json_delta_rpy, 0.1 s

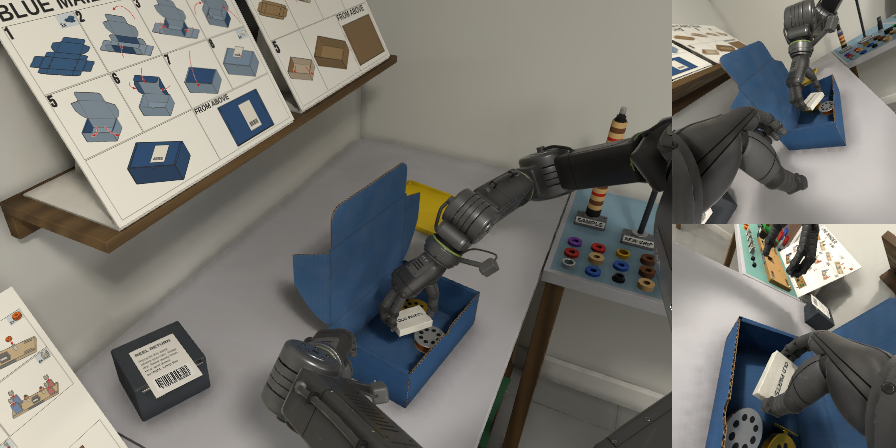R 451 -65 861, 0 -1 -100, 79 61 0, 59, tips 13 4 105, 20 76 105, 5 77 105, -8 36 47, -18 35 43. L 506 133 910, -11 -29 -95, -23 94 -26, 60, tips 13 -3 104, 18 -75 105, 3 -76 105, -11 -77 102, -23 -78 91. Base. Camera 359 652 1507, 25 -80 -54, -95 -30 0

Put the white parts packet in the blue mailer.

{"right": {"position": {"x": 0.4, "y": 2.9, "z": -17.2}, "grip": 0.55}}
